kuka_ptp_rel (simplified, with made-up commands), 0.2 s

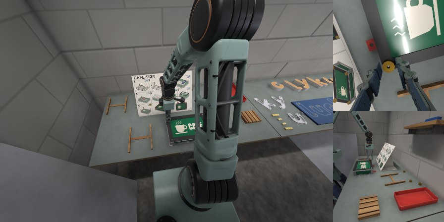R joints 4 27 13 120 -11 35 107, 438 48 87, -1 0 -100, -100 1 1, 33. Torso joints 379. Base. Head -8 50. Camera -4 123 691, 63 -9 -77, -15 -99 0

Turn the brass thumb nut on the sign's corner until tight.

PTP_REL {A1 6.51, A2 0.99, A3 7.52, A4 0.06, A5 -5.86, A6 0.56, A7 -18.71}
